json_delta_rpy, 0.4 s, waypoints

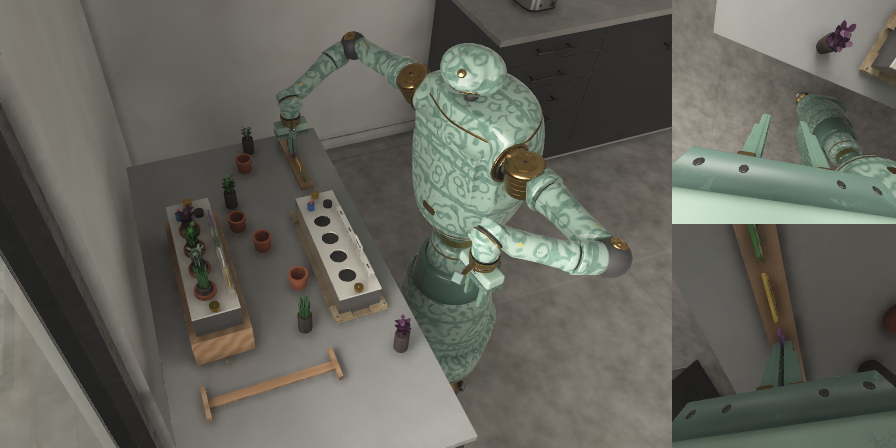R 361 -519 48, -1 -1 -100, 99 -17 0, 3. L 330 408 242, -1 1 -100, -5 -100 0, 38. Base. Camera 1076 1020 1438, -35 -60 -72, -87 50 0

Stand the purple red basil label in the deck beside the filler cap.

{"right": {"position": {"x": 1.9, "y": 17.1, "z": 50.5}, "grip": 0.00}, "left": {"position": {"x": -0.2, "y": 0.2, "z": 0.1}}}
